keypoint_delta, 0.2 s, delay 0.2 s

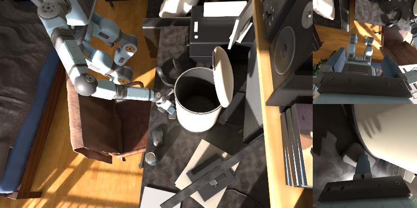R -64 1208 453, 53 80 -29, 61 -60 -52, 0. L -135 586 1042, 0 100 0, -11 0 -99, 94. Camera 1237, -12 92 38, 99 13 0

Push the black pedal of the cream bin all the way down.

R464421513509495500512487495 L502501498500500500500500500
